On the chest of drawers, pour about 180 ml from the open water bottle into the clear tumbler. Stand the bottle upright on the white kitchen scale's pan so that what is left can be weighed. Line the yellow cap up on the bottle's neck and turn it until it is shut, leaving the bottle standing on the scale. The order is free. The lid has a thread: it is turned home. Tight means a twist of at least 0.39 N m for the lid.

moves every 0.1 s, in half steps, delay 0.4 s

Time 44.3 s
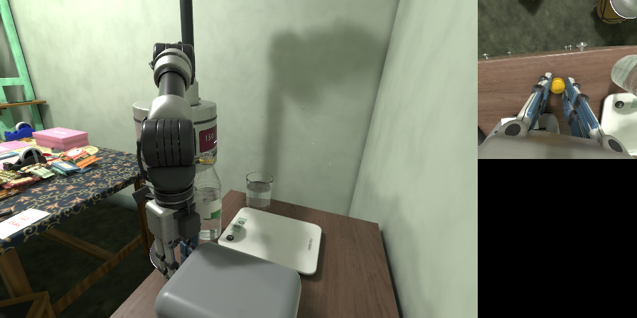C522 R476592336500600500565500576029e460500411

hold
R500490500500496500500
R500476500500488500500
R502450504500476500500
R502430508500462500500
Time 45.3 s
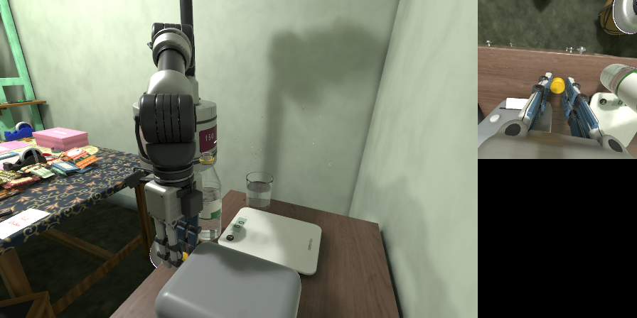C522 R477581337500600500546500589029e460489411

R510400539502402502500
R512398537502400502500
R512402539502400500500
R513416547502400500500
R515434559500402500500
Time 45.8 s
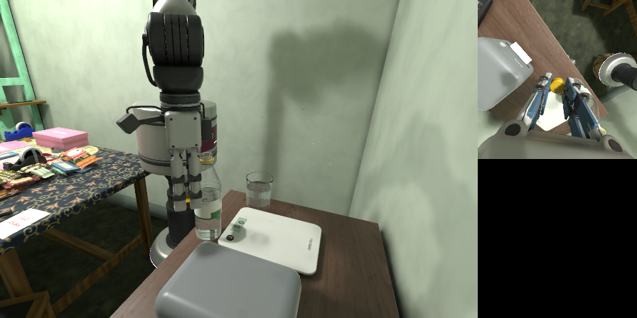C522 R479553347501600499462501592029e460460419

R520460567500412500500
R520484569502424500500
R513498553502446500500
R508500534502468500500
R503500514502486500500
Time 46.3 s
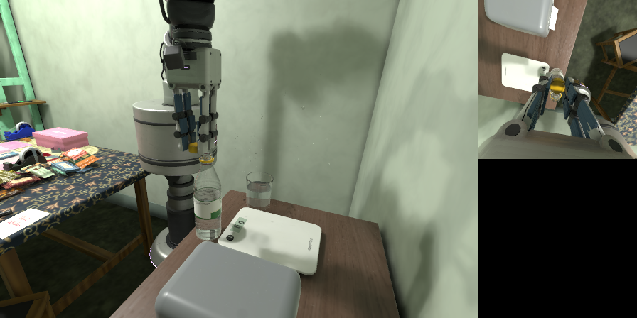C522 R483532360500600499404500528029e460440432

R502500504
hold
R500500500500500500500
R500500500498500500500
R498506504494500498500
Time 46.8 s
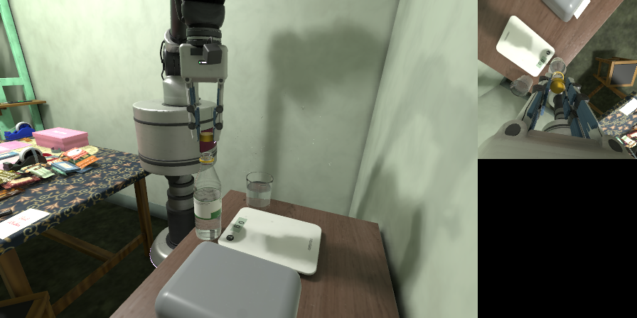C522 R485531370500600500400500493029e461432440

R496514508486500495500
R495522510480500493500
R496524508475500491500
R498526504480500493500
R498522502486500497500
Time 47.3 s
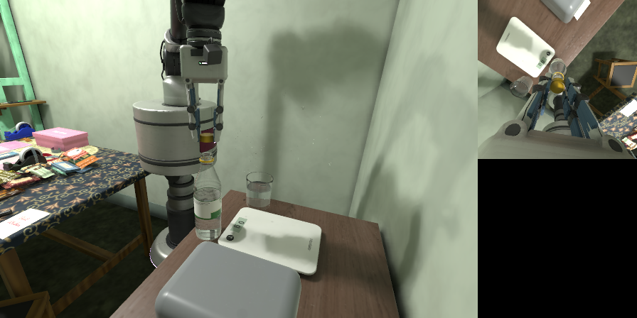C522 R485532370501600497400501493029e461432441

R498516502494500498500
R500510500
R502506498
R502502494
R502500496
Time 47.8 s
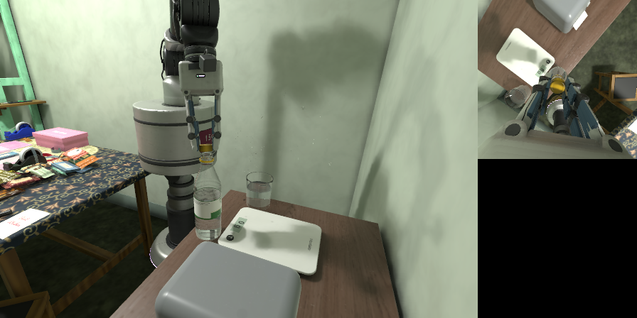C522 R484538372506598480400505492029e459427447

R502500496502500502500
R502502496510500503500
R502504494516500505500
R502504494520500507500
R502504496522500507500
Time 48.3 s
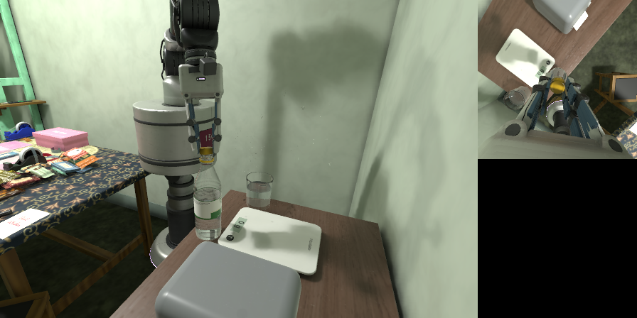C522 R485539371507598481400505492029e459427446

R502508498518500505500
R500512498510500503500
R500512500504500502500
R500512502502500500500
R500514502
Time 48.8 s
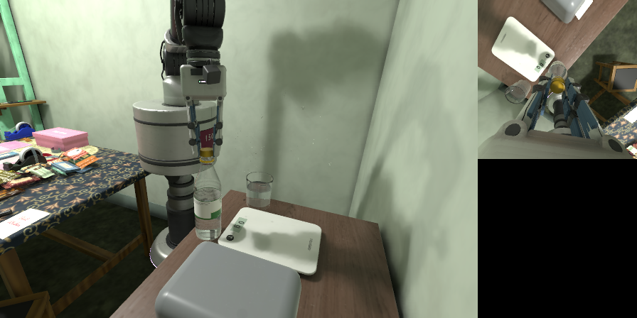C522 R485540370501600497400501493029e461433440

hold
hold
R500518500502518500500
R500522500502540500500
R498522502502568500500
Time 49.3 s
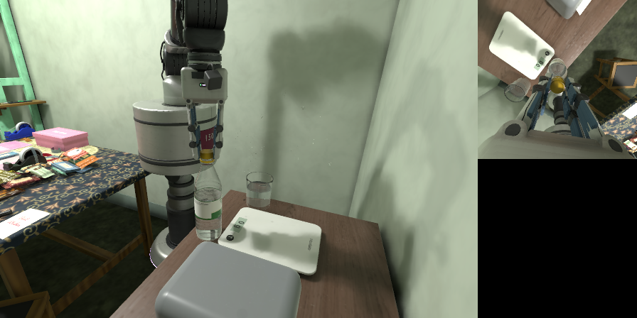C522 R485541370500600500400500493029e462436437

R498522502502590500500
R498522500502600500500
R498522500502602500500
R498522500500604500500
R498522500500604500500
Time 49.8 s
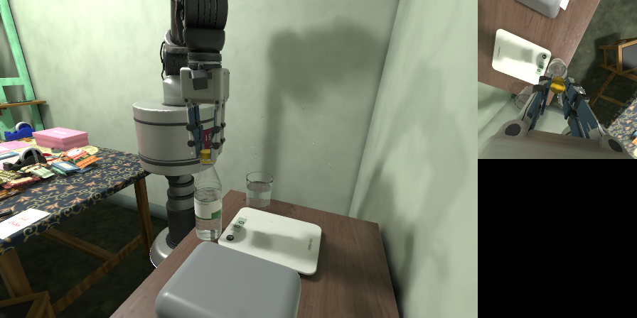C522 R485541370500600500407500537029e462436437

R498522500502602500500
R498520500502602500500
R498520500500602502500
R498520502500604502500
R496520502500602500500
